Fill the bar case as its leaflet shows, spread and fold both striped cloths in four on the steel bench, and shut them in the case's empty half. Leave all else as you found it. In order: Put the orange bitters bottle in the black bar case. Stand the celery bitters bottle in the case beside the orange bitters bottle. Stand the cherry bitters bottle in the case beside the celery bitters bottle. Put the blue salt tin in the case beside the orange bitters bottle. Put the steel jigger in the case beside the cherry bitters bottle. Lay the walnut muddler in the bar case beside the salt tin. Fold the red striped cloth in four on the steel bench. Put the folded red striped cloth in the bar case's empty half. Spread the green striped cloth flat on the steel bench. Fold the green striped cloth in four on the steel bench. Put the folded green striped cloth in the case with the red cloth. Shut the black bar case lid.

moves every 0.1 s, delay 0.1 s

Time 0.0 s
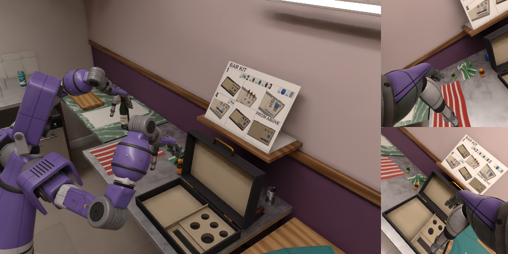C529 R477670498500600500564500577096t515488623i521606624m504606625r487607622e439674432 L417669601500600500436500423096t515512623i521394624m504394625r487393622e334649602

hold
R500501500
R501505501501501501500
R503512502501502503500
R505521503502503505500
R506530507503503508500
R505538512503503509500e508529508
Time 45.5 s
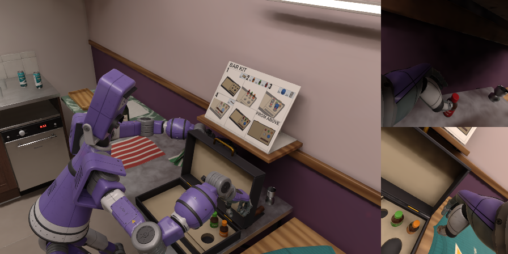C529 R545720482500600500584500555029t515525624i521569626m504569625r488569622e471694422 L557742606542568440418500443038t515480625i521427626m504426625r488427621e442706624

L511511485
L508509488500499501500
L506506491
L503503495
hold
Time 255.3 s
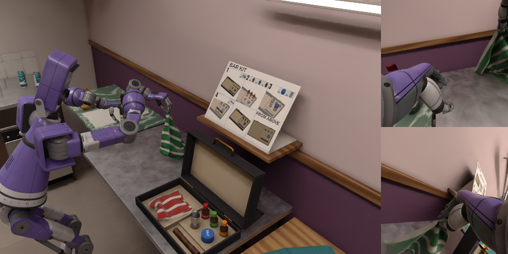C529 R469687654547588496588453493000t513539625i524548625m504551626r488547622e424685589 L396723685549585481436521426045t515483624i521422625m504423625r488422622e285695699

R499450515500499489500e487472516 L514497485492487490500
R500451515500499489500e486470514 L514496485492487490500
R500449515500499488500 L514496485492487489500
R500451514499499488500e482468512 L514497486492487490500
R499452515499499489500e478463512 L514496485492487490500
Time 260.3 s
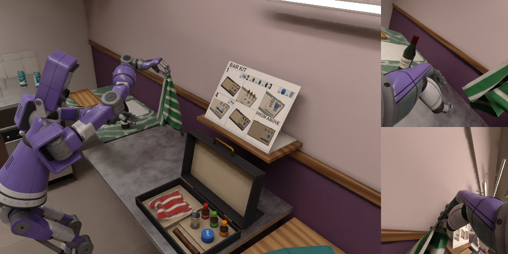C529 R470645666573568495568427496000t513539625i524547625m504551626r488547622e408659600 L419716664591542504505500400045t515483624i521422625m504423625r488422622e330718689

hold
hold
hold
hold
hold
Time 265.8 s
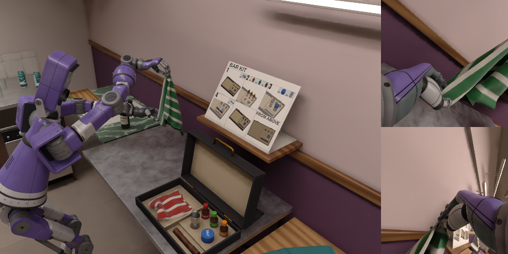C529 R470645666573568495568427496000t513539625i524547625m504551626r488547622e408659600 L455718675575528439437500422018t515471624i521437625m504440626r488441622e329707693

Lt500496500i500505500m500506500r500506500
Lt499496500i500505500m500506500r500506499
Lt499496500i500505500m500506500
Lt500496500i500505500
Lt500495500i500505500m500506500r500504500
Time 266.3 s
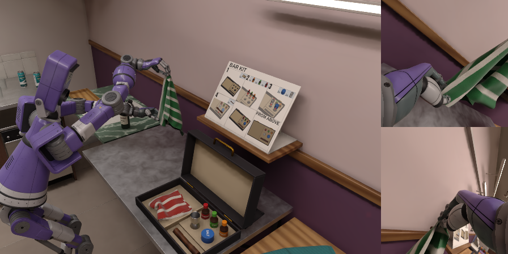C529 R470645666573568495568427496000t513539625i524547625m504551626r488547622e408659600 L455718675575528439437500422004t515465624i521445626m504448626r488449621e329707693

Lt500495500i500506500
Lt500495500i500506499
Lt500493500
Lt500492499i500505498
Lt501490497i499506498m500504498
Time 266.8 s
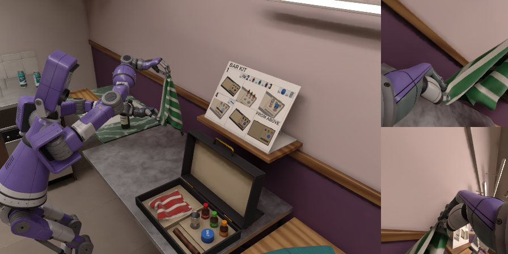C529 R470645666573568495568427496000t513539625i524547625m504551626r488547622e408659600 L455718675575528439437500422000t515463626i522449626m504451627r488453621e329707693

Lt502482493i498511496m501507496
Lt502475489i497515494m501509495
hold
Li500514494
hold
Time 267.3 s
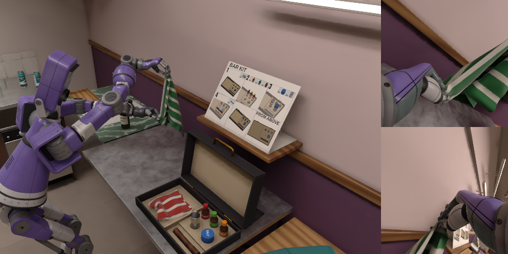C529 R470645666573568495568427496000t513539625i524547625m504551626r488547622e408659600 L455718675575528439437500422000t514462625i517450625m504452626r488453621e329707693

hold
hold
Lt502475490
hold
hold
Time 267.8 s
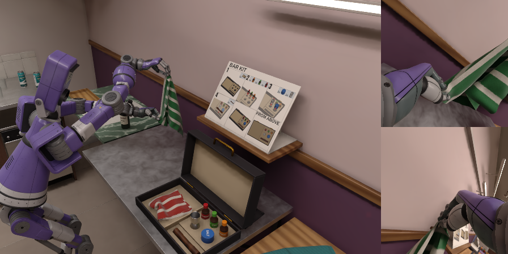C529 R470645666573568495568427496000t513539625i524547625m504551626r488547622e408659600 L454718675575528439437500422000t515462625i520450626m504452626r488453621e329707693

R503503500499496500500 L496497505503500501500e497490504
R506507500497492500500 L492493510508499502500e492481508
R510513498494488500500e525507476 L487488516512498504500e489475510
R512516499493484501500 L484486520515498506500
R514517498492482501500 L482484522517498507500
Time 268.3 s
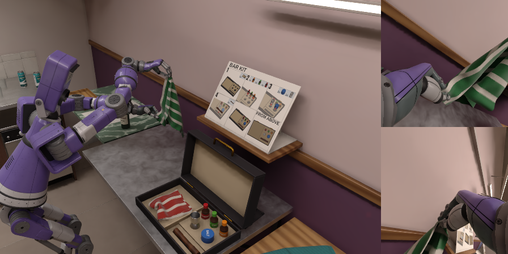C529 R473648666573568501568427509000t513539625i524547625m504551626r488547622e417662592 L451715680574538445439507421000t516461625i520450626m504452626r488453621e325698697

R514518499492482501500 L483484522518498507500
R514518499492482501500 L485484522518498507500
R513517499493482501500 L488484522518498507500
R513518499493482501500 L492483523517497507500
R512518499493482501500 L495483522517497507500
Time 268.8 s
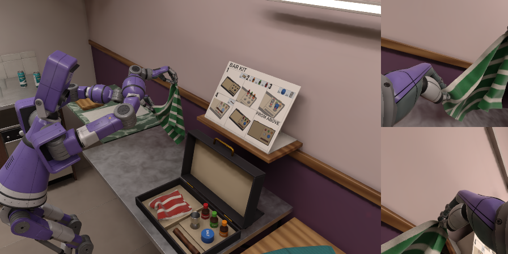C529 R480658666570570514561431540000t512539624i524547625m504551626r488547622e428669578 L443708692570562464440524424000t515461625i520450626m504452626r488453621e319683699

R512518499492483501500e512507478 L498483523517498507500
R511518499492483501500 L501482524517498507500
R510519499492482501500 L504482524517497507500e510478495
R511520499493482501500 L506482523518497506500
R511519499493483501500 L507481523518497506500
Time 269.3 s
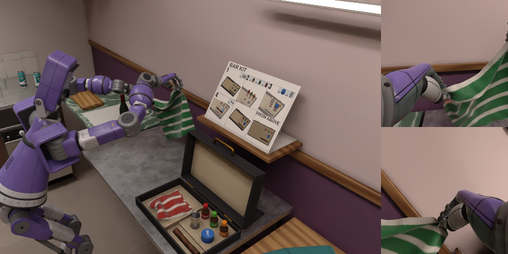C529 R485668667563574525544440567000t512539624i524547625m503551626r488547622e433673568 L442699706562577489439539431000t515461625i520449626m504452626r488453621e323672697

R511521499492482501500 L507482524517498507500
R510519499492482501500 L507482524517498507500
R511519499492482501500 L506482525518497506500e514484491
R510519500492483501500 L506482524517497506500
R510519500493483500500 L506482524517497506500
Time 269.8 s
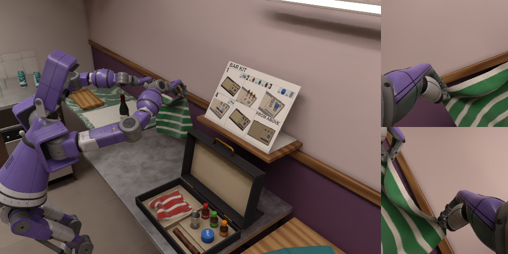C529 R490678667552579532521452585000t512539624i524547625m503551626r488547622e434676566 L445690719553583517437552443000t515461625i520449626m504452626r488453621e330665693

R508515500494485500500 L506486519514498505500
R505511500496489500500 L504490514511498504500
R502506500498494500500 L501495508
hold
R501500498499500500500 L499500502
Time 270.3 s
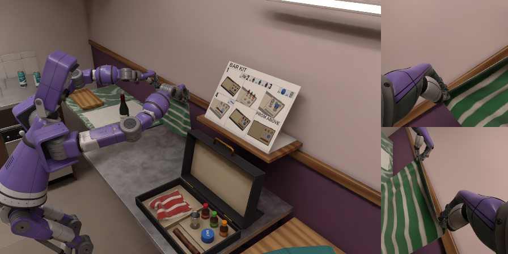C529 R492684667545582536504458591000t512540624i524547625m503551626r488547622e433678570 L447684727546582534434557451000t516461625i520449626m504452626r488453621e334662690

hold
hold
hold
hold
L499500502500500500500
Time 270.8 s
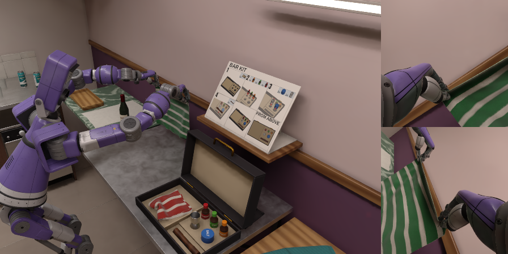C529 R492684667545582536504458591000t512540624i524547625m503551626r488547622e433678570 L448684727546582534434557451000t516461625i520449626m504452626r488453621e334662690

hold
hold
hold
hold
hold
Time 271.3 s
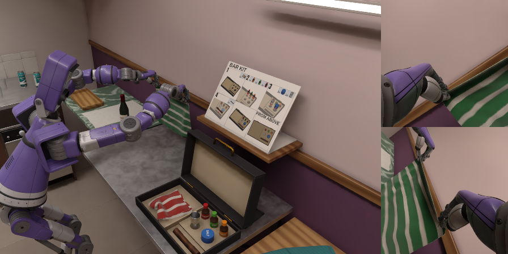C529 R492684667545582536504458591000t512540624i524547625m503551626r488547622e433678570 L448684727546582534434557451000t516461625i520449626m504452626r488453621e334662690

L498501502
hold
R500506497 L497507500
R498516496499501499500 L496517498
R493529493498501499500 L491530495500499500500
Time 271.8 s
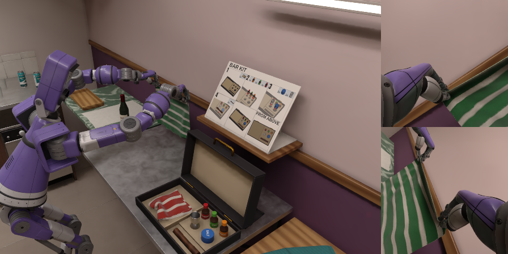C529 R492686667545582536504458591000t512540624i524547625m503551626r488547622e434679568 L447686727546582534434557452000t516461625i520449626m504452626r488453621e333664691

R487541489498501499500e508520470 L486541491e485516511
R480547484 L479548486e478518513
R474546479 L473546481
R471543477 L469544479
R470542476 L468543478
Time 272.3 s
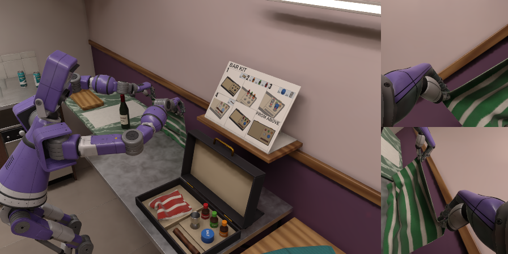C529 R482706660547582534504460591000t512540624i524547625m503551626r488547622e437691550 L438707720546582535434558451000t516461625i520449626m504452626r488453621e323674697

R470542476 L469542479e478519508
R470543476 L469542479
R469543475 L468542478
R469541475 L467542477
R468540475 L466540477e481520503
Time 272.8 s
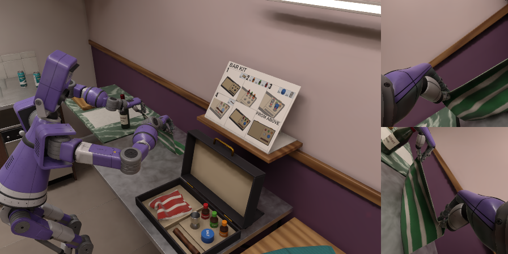C529 R467728648546582534504460591000t512540624i524547625m503551626r488547622e435704534 L422728708546582535434558451000t516461625i520449626m504452626r488453621e312685700

R468540475 L466540476e483519502
R467540474 L465540476e483520501
R468538474 L466539477e485520500
R467536474 L466537476e486520499
R466536474 L464536475e487520498
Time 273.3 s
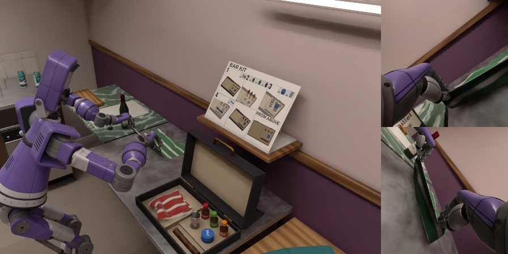C529 R450748635546582534504460591000t512540624i524547625m503551626r488547622e427716521 L405748695546582535434558451000t516461625i520449626m504452626r488453621e305695701

R466530474 L464530476e488518497
R465527473 L463528475e486518497
R469519476 L468520478e488515497
R477512482 L476512483e491510498
R487506489 L485507490e494505499
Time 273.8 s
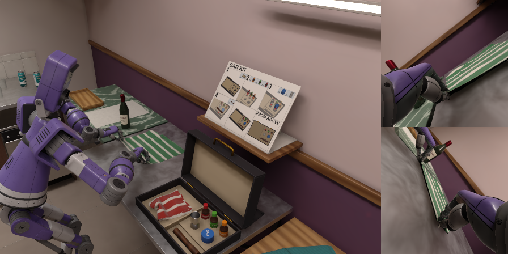C529 R433761623546582534504460592000t512540624i524547625m503551626r488547622e419722510 L388761683546582535434558451000t516461625i520449626m504452626r488453621e299703699

R495502494 L493503496
hold
hold
hold
R504492503 L503494504
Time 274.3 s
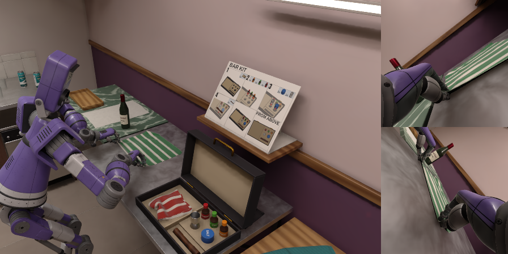C529 R431762621546582534504460592000t512540624i524547625m503551626r488547622e419722509 L386762681546582535434558451000t516460625i520449626m504452626r488453621e299703699

R509484508 L509486507
R516474514 L517475512
R522467518e517483516 L523468516
R526462520 L527463519
R528460522 L529460521e507476503
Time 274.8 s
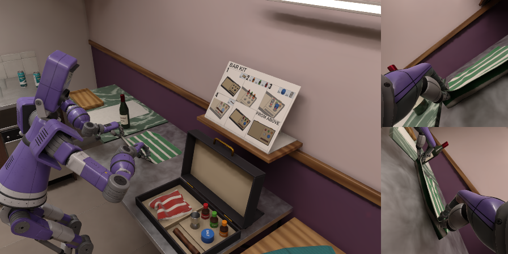C529 R440749629546582533504460592000t512540624i524547625m503551626r488547622e425716516 L396749688546582535434557451000t516460625i520449626m504452626r488453621e300696700

R529459522 L529459522e509475502
R530459522 L529460522e510477501
R529461521 L529461521e512479500
R530460522 L530460521
R531460522 L530461522
